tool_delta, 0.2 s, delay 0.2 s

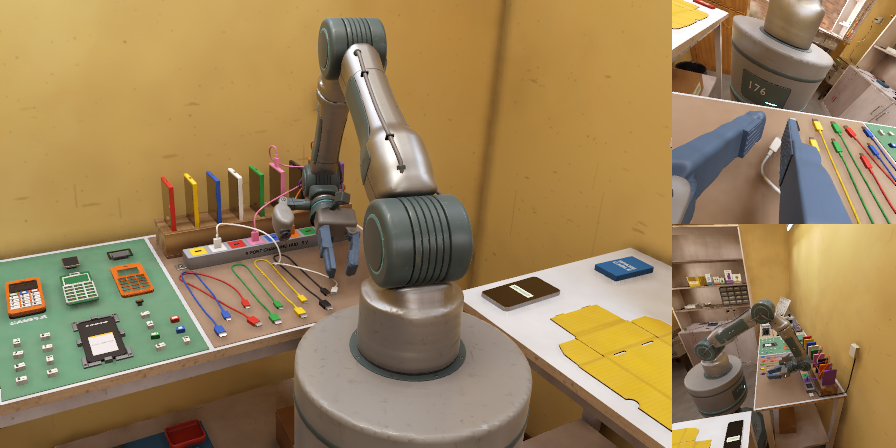R 12 574 1131, 14 42 -90, -98 -9 -19, 24. Base. Camera 622, 1 39 92, 100 -3 0

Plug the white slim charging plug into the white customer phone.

R497504506470502514500 B500500500
